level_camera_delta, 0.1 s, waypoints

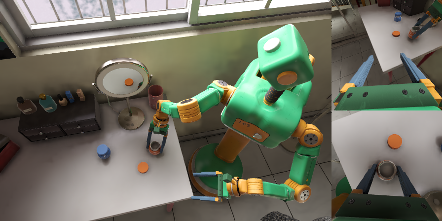R -28 956 391, -17 85 -49, -94 0 33, 58. L 144 893 203, -85 52 13, 15 -1 99, 80. Camera 987, 2 85 53, 100 -3 0

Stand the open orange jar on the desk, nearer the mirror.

R498505503500500501487 L500500500500501501500
